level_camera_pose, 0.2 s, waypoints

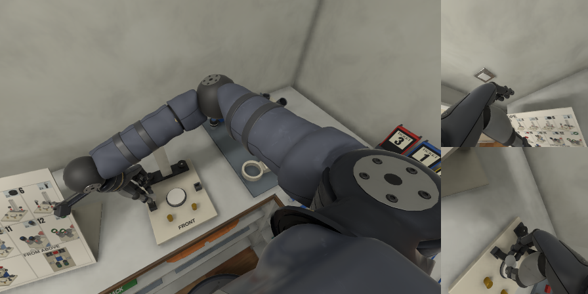R -216 549 265, 54 83 -12, -41 39 83, 16, tips 15 31 124, 24 61 125, 6 62 125, -10 43 55, -22 42 51. L -475 200 176, 0 100 0, 65 0 -76, 96, tips 15 12 123, 21 -106 124, 4 -106 125, -13 -107 122, -28 -104 102. Base. Head -40 50. Camera 643, 0 77 64, 100 0 0
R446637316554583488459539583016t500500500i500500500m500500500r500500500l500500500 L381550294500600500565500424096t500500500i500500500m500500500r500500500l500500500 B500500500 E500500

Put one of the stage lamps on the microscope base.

R446637316554583488459539583002t501503499i499499499m500498499l501499500 E500499
